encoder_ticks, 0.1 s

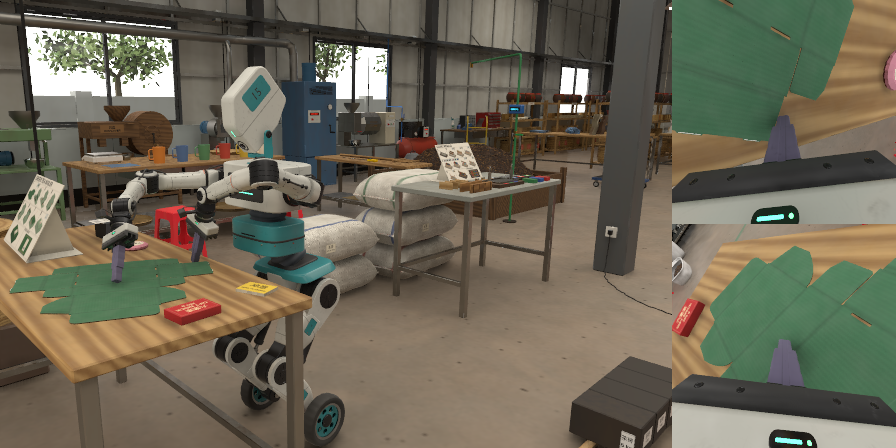R joints 92 26 -100 76 -82 40 -141, 649 -8 22, 40 53 -75, 25 -85 -47, 0. L joints 110 21 -109 119 -80 49 -86, 337 -51 15, 0 -38 -93, 0 -93 38, 0. Torso joints 228. Base. Camera 1410 1633 556, -72 -67 -21, -68 73 0
3095,2341,907,2910,1112,2501,449,0,3303,2282,803,3397,1139,2600,1067,0,228,0,0,2048

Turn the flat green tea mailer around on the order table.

3095,2339,907,2906,1114,2505,448,0,3320,2373,779,3453,1149,2605,1018,0,226,0,0,2048
